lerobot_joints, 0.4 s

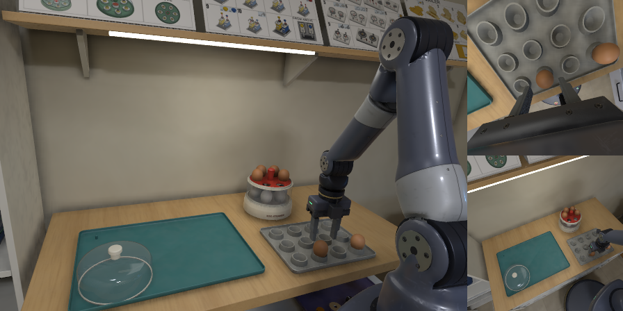R joints 23 31 113 0 35 2, 367 -134 82, 1 -1 -100, -42 -91 0, 55. Torso joints 572. Base. Camera -58 563 540, 75 -60 -29, -61 -79 7
{"j1.pos": 23.5, "j2.pos": 30.8, "j3.pos": 113.3, "j4.pos": -0.5, "j5.pos": 35.5, "j6.pos": 1.6, "grip.pos": 50, "t1.pos": 571.9, "forward.pos": 0.0, "left.pos": 0.0, "turn_left.pos": 0.0}

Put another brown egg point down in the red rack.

{"j1.pos": 23.4, "j2.pos": 36.8, "j3.pos": 113.6, "j4.pos": -0.5, "j5.pos": 29.2, "j6.pos": 1.8, "grip.pos": 50, "t1.pos": 571.9, "forward.pos": 0.0, "left.pos": 0.0, "turn_left.pos": 0.0}
